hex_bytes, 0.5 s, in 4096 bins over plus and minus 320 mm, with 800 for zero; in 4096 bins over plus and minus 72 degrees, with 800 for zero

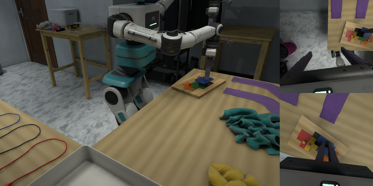R 366 431 1045, -1 100 0, -33 0 -94, 14. L 459 257 1359, 0 100 0, -43 0 -90, 128. Base. Camera 504, -1 45 89, 100 1 0

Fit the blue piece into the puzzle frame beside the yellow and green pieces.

83976389080B80178EFFA800800800800800800000800800800
